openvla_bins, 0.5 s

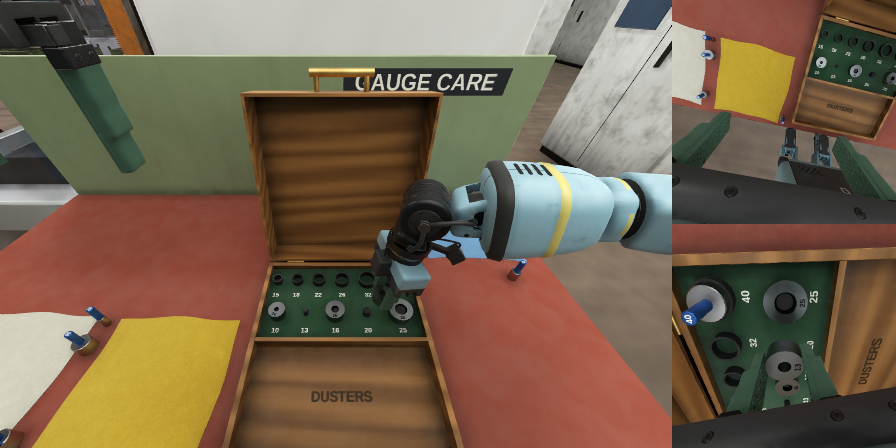R 93 137 487, -17 76 63, 20 65 -73, 35. L -231 -57 202, 0 75 66, 100 0 0, 110. Base. Head 0 41. Camera 515, 0 -75 -66

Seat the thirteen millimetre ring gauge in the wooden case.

50 131 128 128 128 128 0 128 128 128 128 128 128 255 128 128 128 128 128
